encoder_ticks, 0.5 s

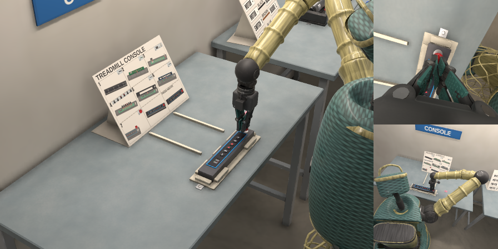R joints 148 49 31 140 -73 -60 -10, 481 -231 82, 0 0 -100, -98 22 0, 5. Torso joints 567. Base. Camera 136 1309 1171, 29 -77 -57, -94 -35 0
3727,2607,2399,3637,1222,1369,1931,5,567,0,0,2048

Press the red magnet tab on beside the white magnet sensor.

3722,2615,2388,3639,1206,1372,1930,0,567,0,0,2048
